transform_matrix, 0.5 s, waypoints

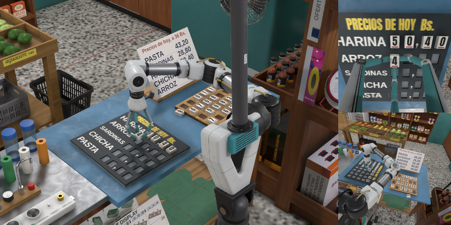R 547 22 50, 0 0 -100, -87 49 0, 29, tips 0 -21 199, 18 11 200, -18 10 200. Base. Camera -830 1106 1383, 60 -56 -57, -67 -74 1
matrix: -0.490 -0.872 -0.002 0.547 -0.872 0.490 0.001 0.022 0.000 0.002 -1.000 0.050; gripper: 0.029; thumb: 0.000 -0.021 0.199; index: 0.018 0.011 0.200; middle: -0.018 0.010 0.200
base: 0.000 0.000 0.000

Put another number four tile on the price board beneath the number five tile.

matrix: -0.505 -0.863 -0.002 0.547 -0.863 0.505 0.004 0.025 -0.003 0.004 -1.000 0.042; gripper: 0.014; thumb: 0.000 -0.013 0.197; index: 0.008 0.002 0.196; middle: -0.011 0.006 0.198
